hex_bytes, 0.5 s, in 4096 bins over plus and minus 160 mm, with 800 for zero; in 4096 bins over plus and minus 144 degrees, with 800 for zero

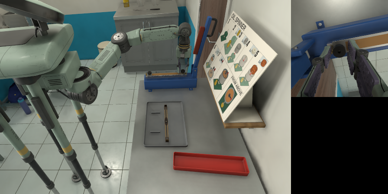R 182 656 1050, 0 100 0, -97 0 25, 33. Base. Camera 778, -5 63 77, 100 8 0

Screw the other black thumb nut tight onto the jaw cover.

7FF8027FA7FF8014AFBA3800800800
